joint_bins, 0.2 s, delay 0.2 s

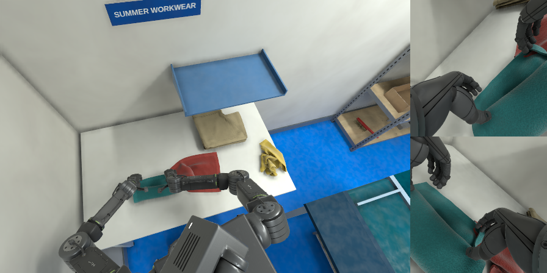R joints 36 15 -76 83 7 -68 84, 481 7 42, -5 11 -99, 99 -12 -6, 42, tips 13 12 105, 18 67 105, 3 67 105, -10 67 102, -23 69 92. L joints 53 38 -91 82 41 -38 48, 525 155 45, -14 -1 -99, -94 31 13, 43, tips 12 -11 105, 18 -67 105, 3 -67 105, -10 -67 102, -23 -69 92. Torso joints 871. Base. Camera 117 35 1214, 39 -25 -88, -45 -89 6

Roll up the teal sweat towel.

123 131 127 142 123 119 132 133 128 128 128 128 128 128 128 128 128 128 128 128 128 128 128 120 140 132 148 110 125 141 136 128 128 128 128 128 128 128 128 128 128 128 128 128 128 128 128 128 128 128
